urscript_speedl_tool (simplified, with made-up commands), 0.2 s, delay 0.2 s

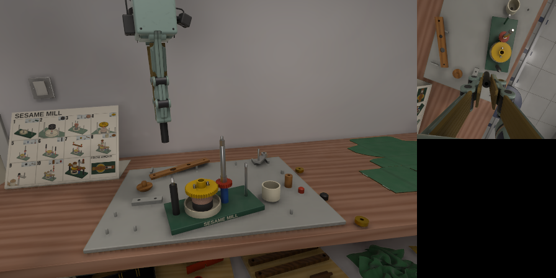R -117 93 537, -2 100 0, 33 1 -95, 16. Base. Camera 372, -2 30 95, 100 6 0

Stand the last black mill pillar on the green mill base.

speedl(in_tool([0.230, 0.058, -0.048, 0.00, 0.00, 0.00]), a=5)
rq_move(234)
set_base([0.000, 0.000, 0.00])
